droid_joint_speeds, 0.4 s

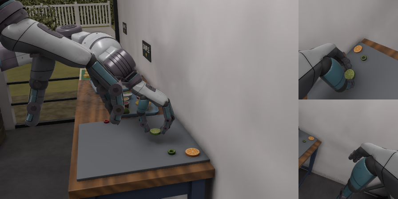R joints 116 73 -47 128 82 -98 50, 582 -329 312, 1 0 -100, 100 0 1, 119, tips 21 -14 152, 30 130 154, 6 130 155. L joints 132 46 -102 112 62 -64 64, 768 110 71, -1 0 -100, -99 17 1, 36, tips 21 -29 153, 33 -86 155, 9 -85 155. Torso joints 367. Camera 679 -805 496, 7 94 -33, 100 -9 -3

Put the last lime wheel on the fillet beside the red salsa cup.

[0.01, 0.00, 0.00, 0.00, 0.00, -0.01, 0.00, 0.00, 0.000, 0.000, 0.000, 0.000, 0.000, 0.000, 0.000, 0.000, 0.000, 0.15, 0.09, 0.05, 0.00, 0.20, -0.06, -0.16, 0.71, 0.000, 0.000, 0.000, 0.000, 0.000, 0.000, 0.000, 0.000, 0.000, -0.002]
